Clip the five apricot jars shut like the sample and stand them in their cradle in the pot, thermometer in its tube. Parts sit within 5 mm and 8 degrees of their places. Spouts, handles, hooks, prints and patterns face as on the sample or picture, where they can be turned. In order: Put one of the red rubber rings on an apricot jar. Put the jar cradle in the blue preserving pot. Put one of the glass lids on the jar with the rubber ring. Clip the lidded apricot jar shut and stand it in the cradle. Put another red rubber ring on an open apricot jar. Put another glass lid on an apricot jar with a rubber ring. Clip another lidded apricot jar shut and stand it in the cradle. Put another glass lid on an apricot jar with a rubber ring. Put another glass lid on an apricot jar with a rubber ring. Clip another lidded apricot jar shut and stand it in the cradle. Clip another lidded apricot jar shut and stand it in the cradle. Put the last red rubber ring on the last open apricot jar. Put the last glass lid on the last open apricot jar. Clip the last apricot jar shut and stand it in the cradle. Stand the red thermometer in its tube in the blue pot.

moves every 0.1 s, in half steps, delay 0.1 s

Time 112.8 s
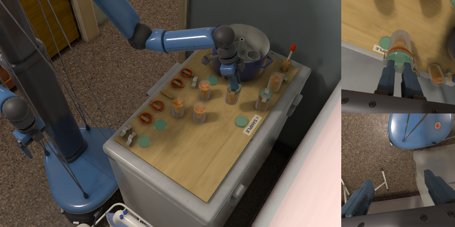C555 R378763398500600500559500580094e313703446 L562740454531595490532500595017e470707483

L539434583500464500500
L539436585500464500500
L541442587500464500500
L543450589502462498500
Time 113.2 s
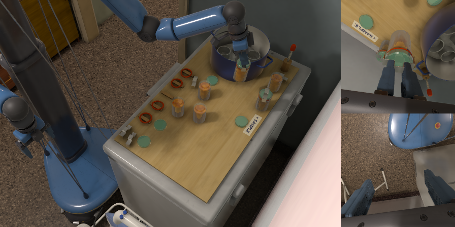C555 R378763399500600500559500580094e313703446 L571726472532595498505500600017e478702487

L545464596502460498500
L545478600500458500500
L547484600500456500500
L547486600500456498500
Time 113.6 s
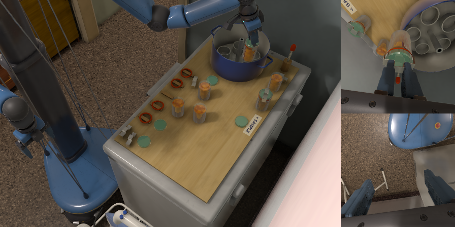C555 R378763399500600500559500580094e313703446 L581720494531595508474500597017e487695493

L545490600500458498500
L543500595500460500500
L537526583500464500500
L530550567500472498500
